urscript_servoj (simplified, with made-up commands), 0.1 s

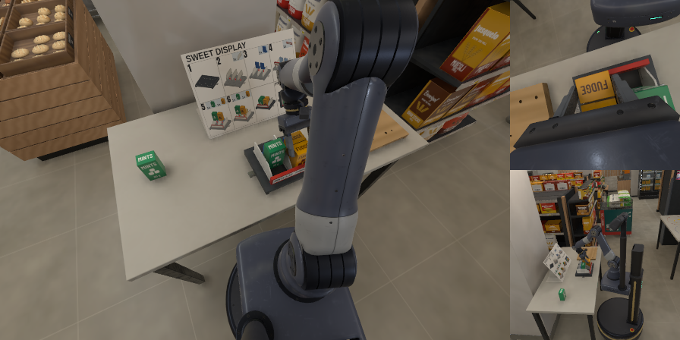R joints 5 34 90 -11 86 163, 389 -71 966, -51 -15 -85, -27 96 -1, 65. Torso joints 494. Base. Head -9 58. Camera 9 142 1505, 52 -8 -85, -16 -99 0
servoj([0.0861, 0.5961, 1.5633, -0.1932, 1.5073, 2.8479])
rq_move(104)
set_torso([0.494])
set_base([0.000, 0.000, 0.0000])
set_head([-0.1600, 1.0208])

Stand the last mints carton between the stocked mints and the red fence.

servoj([0.0850, 0.5803, 1.5545, -0.1925, 1.5314, 2.8441])
set_base([0.000, 0.000, 0.0001])
set_head([-0.1621, 1.0191])
